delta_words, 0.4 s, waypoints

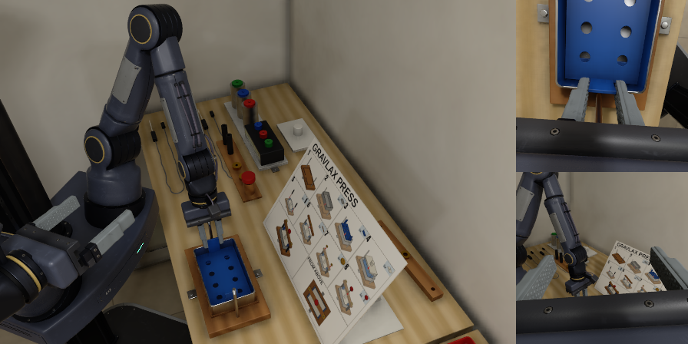R -263 496 477, 49 7 87, 86 -19 -47, 110. L -158 915 767, 7 98 -20, -94 0 -33, 29. Base. Camera 993, -3 67 74, 100 5 0

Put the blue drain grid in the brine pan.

R right 0 tipaway 0 L right 1 open 17 B500500500
